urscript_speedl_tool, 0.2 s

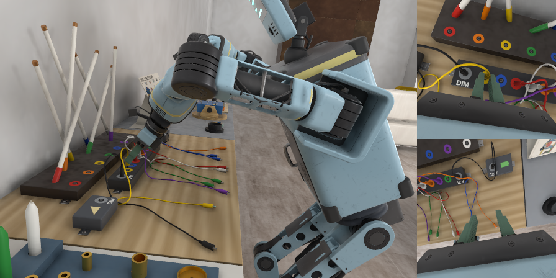R -66 172 1330, -10 100 0, 6 1 100, 42. L -219 346 921, -57 82 3, 7 1 100, 12. Base. Camera 421, 2 27 96, 100 -9 0

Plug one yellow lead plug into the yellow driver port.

speedl(in_tool([0.000, 0.000, 0.000, 0.00, 0.00, 0.00]), a=5) # right
rq_move(159) # right
speedl(in_tool([-0.008, 0.000, 0.011, 0.00, 0.02, 0.00]), a=5) # left
rq_move(255) # left
set_base([0.000, 0.000, 0.00])
